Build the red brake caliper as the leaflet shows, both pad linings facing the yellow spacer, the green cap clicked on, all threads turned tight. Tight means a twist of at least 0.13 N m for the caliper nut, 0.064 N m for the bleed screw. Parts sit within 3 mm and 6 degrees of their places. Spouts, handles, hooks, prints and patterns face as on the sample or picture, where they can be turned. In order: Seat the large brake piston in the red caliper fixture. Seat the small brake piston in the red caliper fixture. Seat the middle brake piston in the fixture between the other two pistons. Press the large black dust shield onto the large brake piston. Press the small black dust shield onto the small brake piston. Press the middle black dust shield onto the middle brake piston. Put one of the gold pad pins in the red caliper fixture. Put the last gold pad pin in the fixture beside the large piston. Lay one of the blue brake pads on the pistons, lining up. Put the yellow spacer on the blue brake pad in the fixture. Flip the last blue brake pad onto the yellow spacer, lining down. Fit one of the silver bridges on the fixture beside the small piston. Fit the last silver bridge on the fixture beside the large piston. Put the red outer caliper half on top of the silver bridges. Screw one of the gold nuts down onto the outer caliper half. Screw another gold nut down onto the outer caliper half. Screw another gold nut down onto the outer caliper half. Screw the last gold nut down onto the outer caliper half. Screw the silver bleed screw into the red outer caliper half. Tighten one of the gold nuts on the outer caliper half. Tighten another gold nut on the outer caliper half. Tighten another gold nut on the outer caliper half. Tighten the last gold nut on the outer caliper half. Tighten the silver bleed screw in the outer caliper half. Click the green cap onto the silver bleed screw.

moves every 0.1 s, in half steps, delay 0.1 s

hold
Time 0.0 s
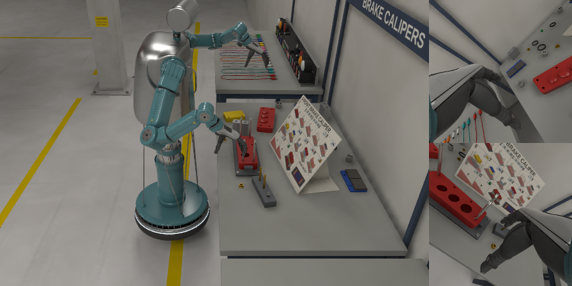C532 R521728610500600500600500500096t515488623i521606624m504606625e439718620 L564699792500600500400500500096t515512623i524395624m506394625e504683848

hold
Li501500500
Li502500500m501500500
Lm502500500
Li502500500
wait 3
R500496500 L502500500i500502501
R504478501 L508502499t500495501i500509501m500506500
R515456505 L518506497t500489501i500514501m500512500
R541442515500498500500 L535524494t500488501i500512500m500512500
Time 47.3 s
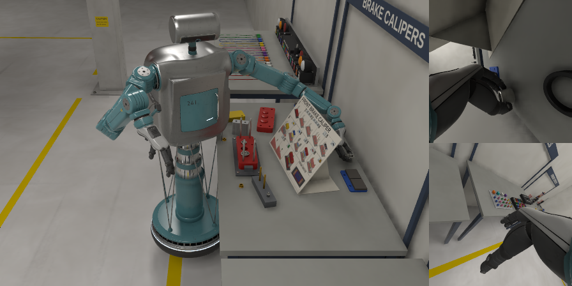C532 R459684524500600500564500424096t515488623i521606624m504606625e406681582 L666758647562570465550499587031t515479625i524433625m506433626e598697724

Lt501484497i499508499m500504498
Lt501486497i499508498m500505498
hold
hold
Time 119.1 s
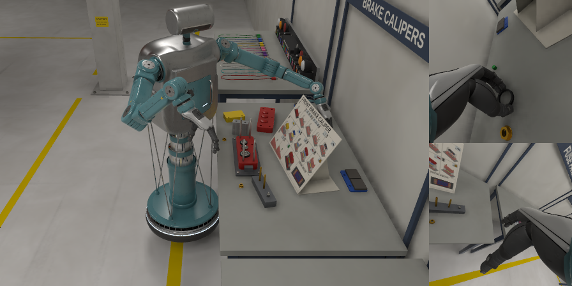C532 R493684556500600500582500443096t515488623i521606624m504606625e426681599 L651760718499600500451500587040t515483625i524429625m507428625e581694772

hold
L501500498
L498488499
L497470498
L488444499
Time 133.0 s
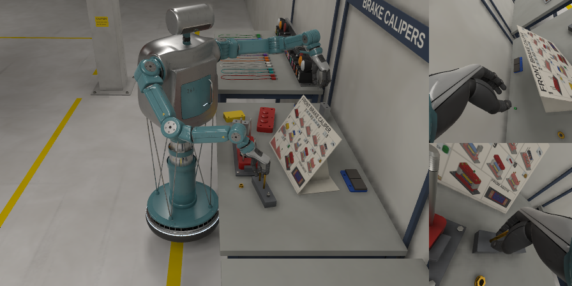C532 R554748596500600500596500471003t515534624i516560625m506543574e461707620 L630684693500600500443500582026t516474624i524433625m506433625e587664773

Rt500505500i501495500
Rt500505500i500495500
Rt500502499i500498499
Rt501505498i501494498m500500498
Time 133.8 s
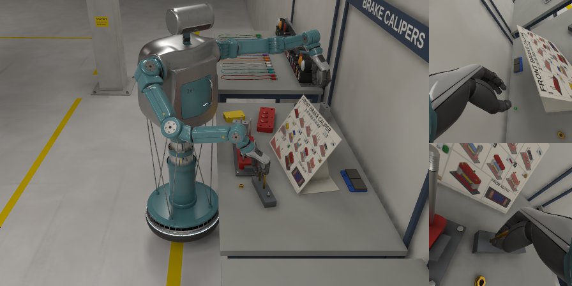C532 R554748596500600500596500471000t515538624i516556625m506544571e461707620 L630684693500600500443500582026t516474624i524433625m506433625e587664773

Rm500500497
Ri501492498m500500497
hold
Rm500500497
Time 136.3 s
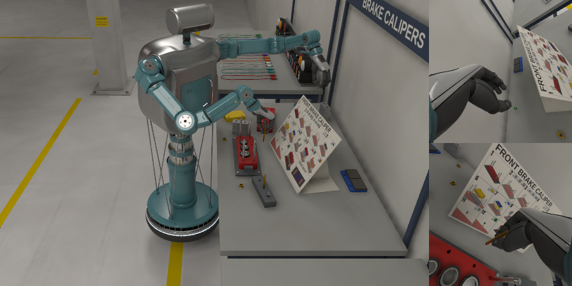C532 R560725652500600500600500496000t515538624i517555626m506545563e472708631 L630684693500600500443500582026t516474624i524433625m506433625e587664773

R451542561502492501500
R469544537
R486536517500498500500
hold
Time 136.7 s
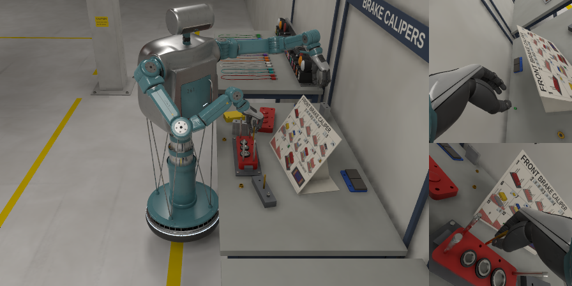C532 R551734663500600500600500501000t515538624i517555626m506545563e467715633 L630684693500600500443500582026t516474624i524433625m506433625e587664773

hold
hold
R500500500
R500502500
R501510498503500500500
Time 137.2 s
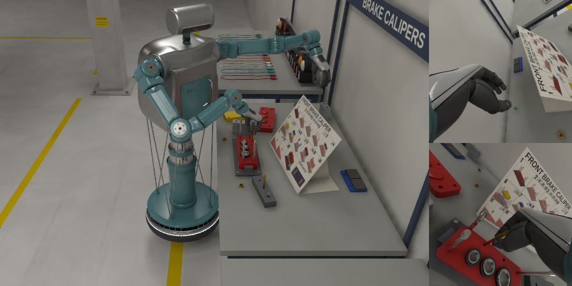C532 R551735663500600500600500501000t515538624i517555626m506545563e467715633 L630684693500600500443500582026t516474624i524433625m506433625e587664773

R502516494506500499500
R502516494
R501512498
R500512500
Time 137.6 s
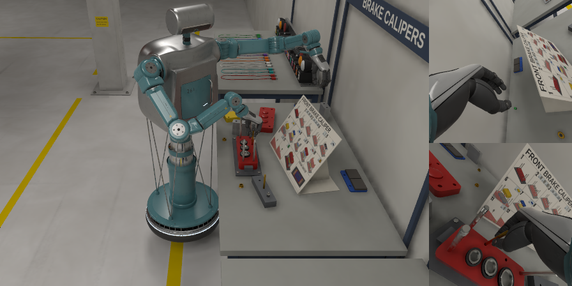C532 R551738662500600503600500501000t515538624i517555626m506545563e465717633 L630684693500600500443500582026t516474624i524433625m506433625e587664773

R500512500
hold
Rt502508497
hold
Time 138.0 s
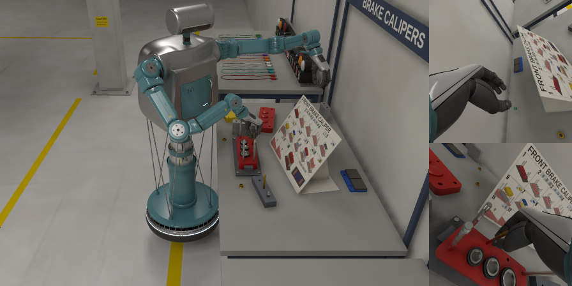C532 R551740662500600503600500501000t515538624i517556626m506545563e465717633 L630684693500600500443500582026t516474624i524433625m506433625e587664773

hold
R500508500
R500516500
R498520499
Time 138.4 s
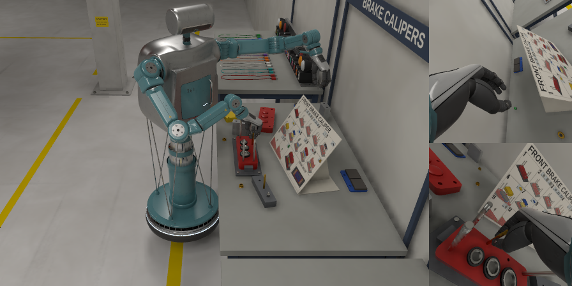C532 R551741662500600503600500501000t516538624i517556626m506545563e464718634 L630684693500600500443500582026t516474624i524433625m506433625e587664773

R498518499
R500512500
hold
hold
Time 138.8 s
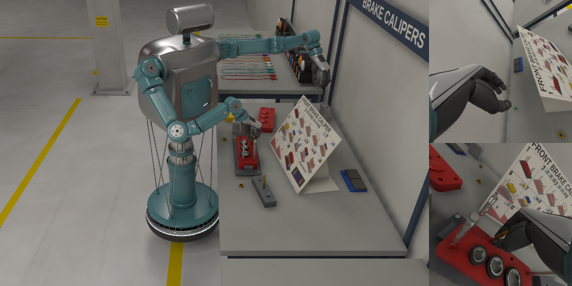C532 R551744662500600502600499501000t516538624i517555626m506545563e463718634 L630684693500600500443500582026t516474624i524433625m506433625e587664773

R500498500t501506498i501494498
Rt500502499i500498499
Rt500499500i500501500
R500496500t500499500i500501500
R500478500t500498500i500502500
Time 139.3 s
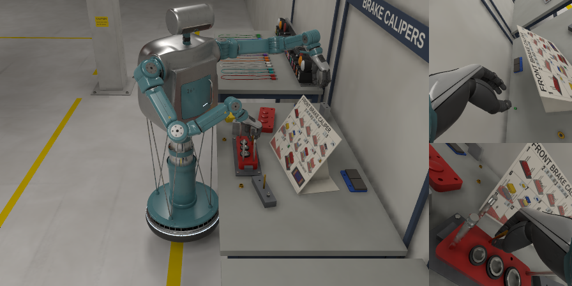C532 R551744662500600503600500501000t516537624i517556626m506545563e463718634 L630684693500600500443500582026t516474624i524433625m506433625e587664773

R501456498t500498500i500502500
R511440488500502500500t500494500i499506500m500500502
R521436471500504500500t500493500i499509500
R537452448500510500500i499507500m500499507
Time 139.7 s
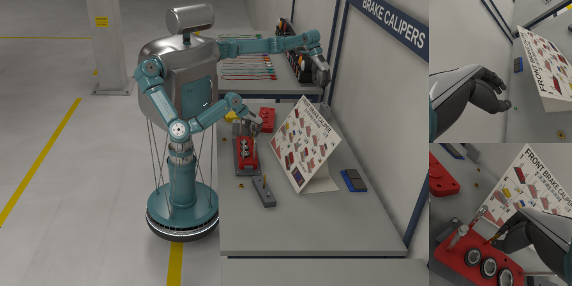C532 R552736661501600502600499500003t516534624i517559626m506545563e466716633 L630684693500600500443500582026t516474624i524433625m506433625e587664773

R551474428499516502500t499496500m500499504
R557490413499520502500m500499507
R551496404500522500500m500500505
R540500396498524499500m500500505
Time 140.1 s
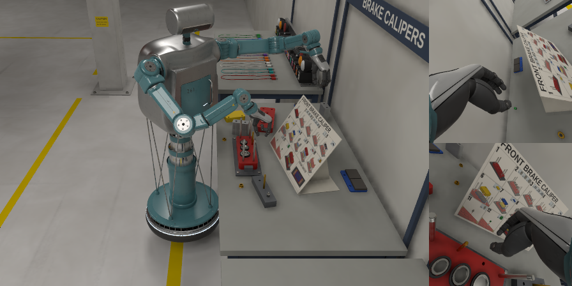C532 R563729645500600502599501488012t515528624i516566626m506543570e474706630 L630684693500600500443500582026t516474624i524433625m506433625e587664773

R529500391497526500500e510468480
R519500388497526500500m500500502e505468476
R509500388498526499500
R497500387498524499500
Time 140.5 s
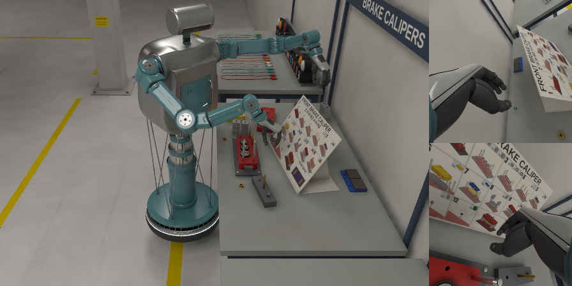C532 R569729622500600502596501470012t515527624i516566626m506543574e476700626 L630684693500600500443500582026t516474624i524433625m506433625e587664773

R486500389497524500500
R474502393497524500500
R464500396498524499500
R457506405498520499500
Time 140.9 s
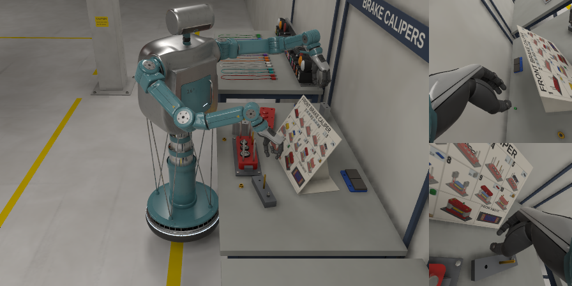C532 R565729599500600501589501454012t515527624i516566626m506543574e473696621 L630684693500600500443500582026t516474624i524433625m506433625e587664773

R458510418498514499500
R469522443
R482528470499502502500
R493522490
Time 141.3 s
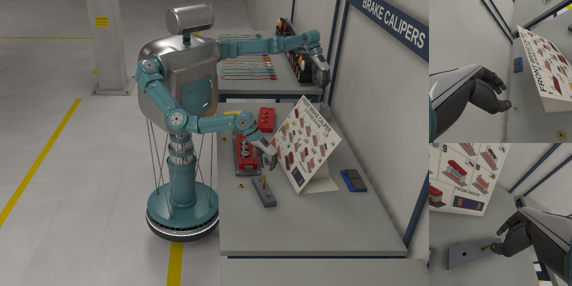C532 R557732584500600501585500447012t515527624i516566626m506543574e468697618 L630684693500600500443500582026t516474624i524433625m506433625e587664773

hold
R500502500
hold
hold
R503510500
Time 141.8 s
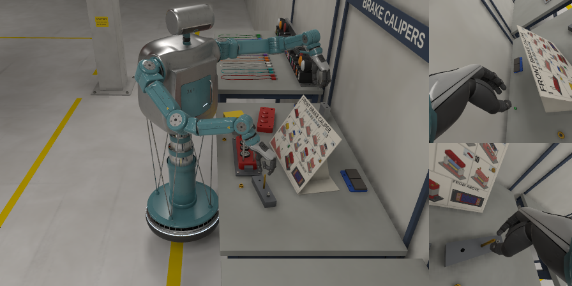C532 R557734583500600500585500447012t515527624i516566626m506543574e468697618 L630684693500600500443500582026t516474624i524433625m506433625e587664772

R504522498
R501532498
R500534500
R500536500
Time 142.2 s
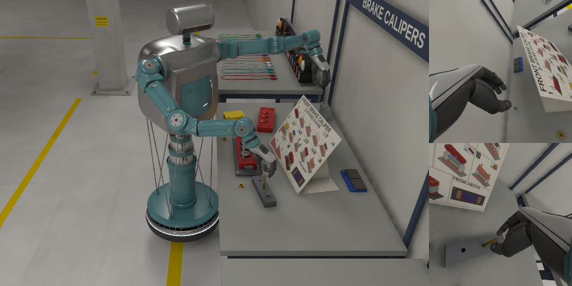C532 R557739583500600500585500447012t515527624i516566626m506543574e469699619 L630684693500600500443500582026t516474624i524433625m506433625e587664772

R500536500
R500536500
R500532500
R500520500
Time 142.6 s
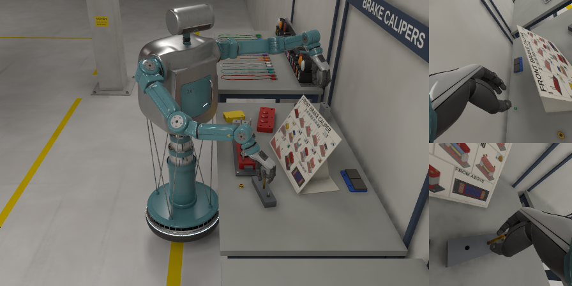C532 R557746583500600500585501447012t515527624i516566626m506543574e469701621 L630684693500600500443500582026t516474624i524433625m506433625e587664772

R500508500
hold
hold
hold
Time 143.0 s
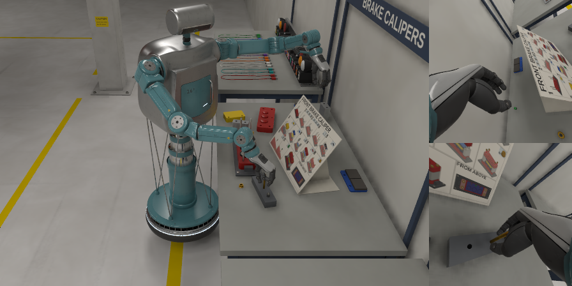C532 R557748583500600500585500447012t515527624i516566626m506543574e469701621 L630684693500600500443500582026t516474624i524433625m506433625e587664772

R500500500t500505500i500494500
hold
R500502500i500494500
Rt500504500i500493500
Rt500504500i501494500
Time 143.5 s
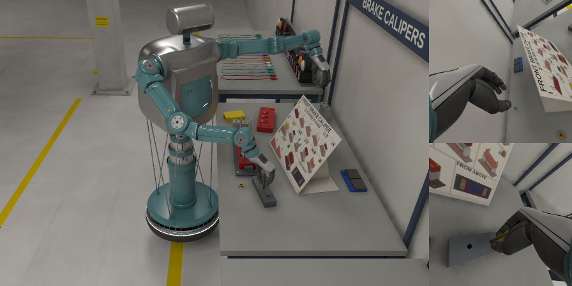C532 R557748583500600500585500447004t515532624i516560626m506543574e469701621 L630684693500600500443500582026t516474624i524433625m506433625e587664772

Ri501493499
Rt500504500i501493499
Rt500501500i500497499
Rt501505498i501495498m500500499
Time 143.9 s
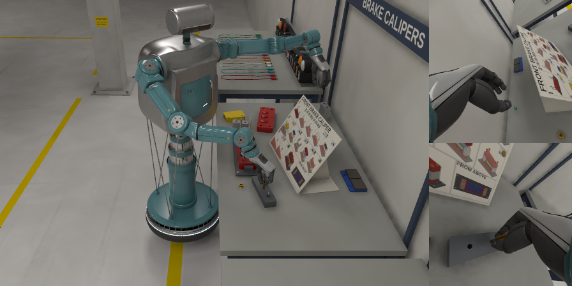C532 R557748583500600500585500447000t515534625i516554626m506543574e469701621 L630684693500600500443500582026t516474624i524433625m506433625e587664772

Rt501508497i502492497m500500497
Ri501492497
Rm500500497
Rm500500497
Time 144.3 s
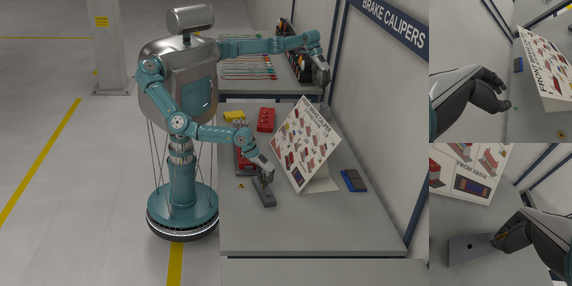C532 R557748583500600500585500447000t515535624i516554625m507543571e469701621 L630684693500600500443500582026t516474624i524433625m506433625e587664772

Rm500500497
Rm500500497
hold
Rm500500497
R500494500
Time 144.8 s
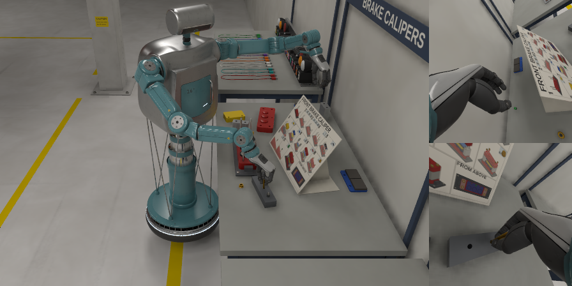C532 R557748583500600500585500447000t515535624i516554625m507544567e469701621 L630684693500600500443500582026t516474624i524433625m506433625e587664772

R500486500
R500474500m500500497
R500464500
R500460500
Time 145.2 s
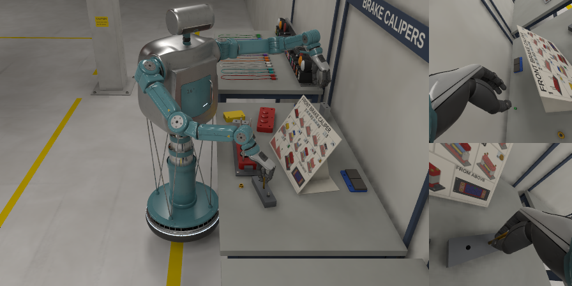C532 R557744583500600500585500447000t515535624i516554625m507544564e469700620 L630684693500600500443500582026t516474624i524433625m506433625e587664772

R502464504m500501498
R510462514
R521456530
R531448547e521480505
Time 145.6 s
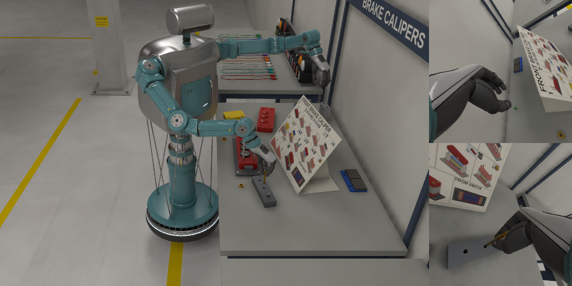C532 R559735586500600500585500447000t515536624i516554625m507545563e470698620 L630684693500600500443500582026t516474624i524433625m506433625e587664772

R539444562500498500500e529476511
R542446575e533480519
R537458586500498500500e530490524
R524472593500498500500
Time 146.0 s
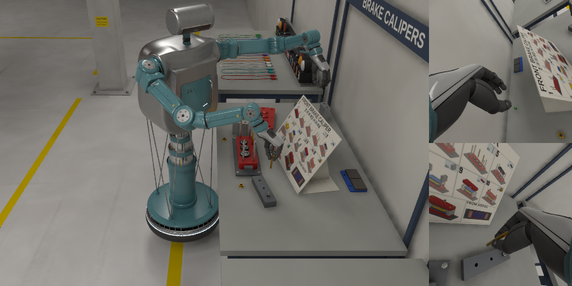C532 R567725601500600500585500448000t515536624i516554625m507545562e476694623 L630684693500600500443500582026t516474624i524433625m506433625e587664772

R509488600
R493498603500498500500
R479502601
R466510596502498501500
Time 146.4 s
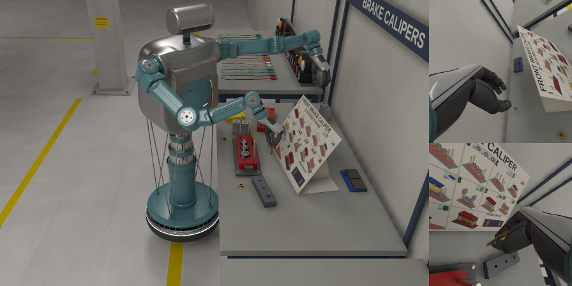C532 R567723622500600499586499449000t515536624i516554625m507545562e477700628 L630684693500600500443500582026t516474624i524433625m506433625e587664772

R452520588502496501500
R442530577
R441538566
R449544550
